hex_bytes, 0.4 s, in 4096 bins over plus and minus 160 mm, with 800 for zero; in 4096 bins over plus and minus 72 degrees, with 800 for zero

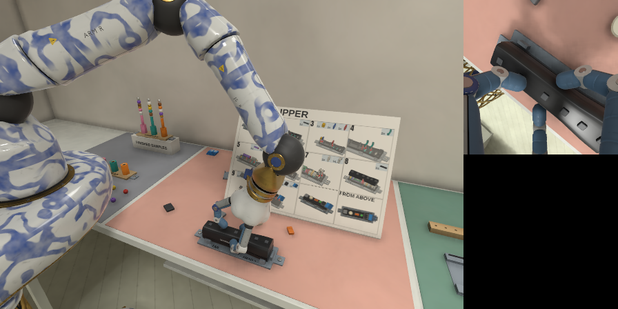R -8 431 458, -38 91 18, 82 42 -39, 40, tips 0 -27 131, 26 13 132, -26 13 132. Base. Camera 467, -1 44 90, 100 2 0

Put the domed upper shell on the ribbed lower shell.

800800800800800800A7A8007A584787384084D78D84184D800800800
